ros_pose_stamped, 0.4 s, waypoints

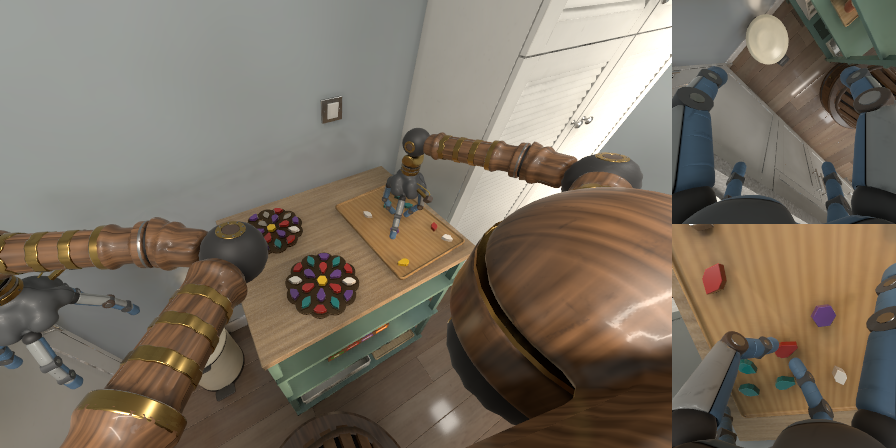R 579 -625 40, 0 0 -100, 79 62 0, 29, tips 0 -24 178, 146 0 158, 0 24 179, -146 0 158. L 604 328 120, 0 0 -100, 0 -100 0, 195, tips 0 110 179, 110 0 179, 0 -110 179, -110 0 179. Base. Head -32 46. Camera 105 -47 712, 59 -37 -72, -53 -85 0
right_pose: {position: {x: 0.5791, y: -0.6251, z: 0.0401}, orientation: {x: -0.439, y: -0.899, z: 0.000, w: 0.002}}
right_gripper: {position: 0.0285}
right_thumb: {thumb_x: 0.0000, thumb_y: -0.0239, thumb_z: 0.1783}
right_index: {index_x: 0.1458, index_y: 0.0000, index_z: 0.1578}
right_middle: {middle_x: 0.0001, middle_y: 0.0242, middle_z: 0.1791}
right_ring: {ring_x: -0.1455, ring_y: 0.0000, ring_z: 0.1579}
left_pose: {position: {x: 0.6038, y: 0.3281, z: 0.1197}, orientation: {x: -1.000, y: 0.000, z: 0.001, w: 0.001}}
left_gripper: {position: 0.1954}
left_thumb: {thumb_x: 0.0000, thumb_y: 0.1097, thumb_z: 0.1789}
left_index: {index_x: 0.1098, index_y: 0.0000, index_z: 0.1788}
left_middle: {middle_x: 0.0000, middle_y: -0.1098, middle_z: 0.1788}
left_ring: {ring_x: -0.1098, ring_y: 0.0000, ring_z: 0.1788}
base: {forward: 0.0000, left: 0.0000, turn_left: 0.000}
head: {pan: -0.557, tilt: 0.802}

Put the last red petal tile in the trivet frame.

right_pose: {position: {x: 0.5794, y: -0.6255, z: 0.0277}, orientation: {x: -0.439, y: -0.898, z: 0.000, w: 0.001}}
right_gripper: {position: 0.0289}
right_thumb: {thumb_x: 0.0000, thumb_y: -0.0240, thumb_z: 0.1783}
right_index: {index_x: 0.1453, index_y: 0.0000, index_z: 0.1581}
right_middle: {middle_x: 0.0001, middle_y: 0.0247, middle_z: 0.1795}
right_ring: {ring_x: -0.1454, ring_y: 0.0000, ring_z: 0.1579}
